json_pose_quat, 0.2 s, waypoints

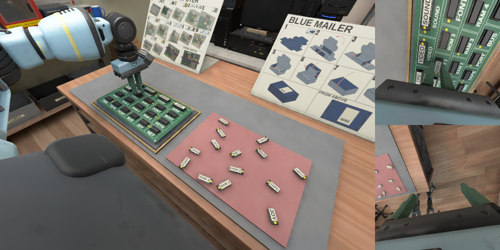R 436 -317 283, 0 0 -100, 0 -100 0, 110. L 474 534 57, 0 -1 -100, -100 0 0, 15. Base. Head 39 46. Camera 190 51 410, 53 44 -73, 63 -77 0
{"right": {"position": [0.436, -0.317, 0.283], "rotation": [0.000, 1.000, 0.000, 0.000], "gripper": 0.110}, "left": {"position": [0.474, 0.534, 0.057], "rotation": [0.002, 0.707, -0.707, 0.001], "gripper": 0.015}, "base": [0.000, 0.000, 0.000], "head": [0.686, 0.811]}

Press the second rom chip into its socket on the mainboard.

{"right": {"position": [0.436, -0.316, 0.284]}, "left": {"position": [0.473, 0.532, 0.033], "gripper": 0.009}, "head": [0.684, 0.811]}
